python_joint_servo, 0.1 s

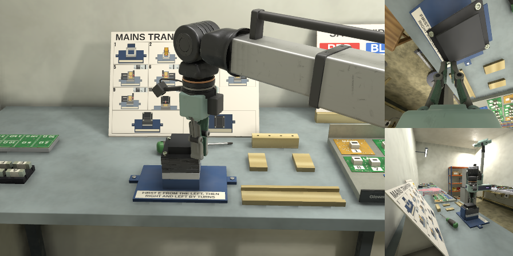R joints 41 93 139 139 0 -93 -17, 602 -488 104, 0 0 -100, -42 -91 0, 8. Torso joints 608. Base. Camera 566 285 505, 6 -91 -41, -100 -6 -2
arm.servo_j([0.724, 1.616, 0.139, 0.139, 0.000, -1.616, -0.295])
arm.gripper.move(0.008)
torso.move(0.608)
base.move(0.000, 0.000, 0.000)

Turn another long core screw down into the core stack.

arm.servo_j([0.716, 1.616, 0.139, 0.139, 0.000, -1.616, 0.387])
arm.gripper.move(0.000)
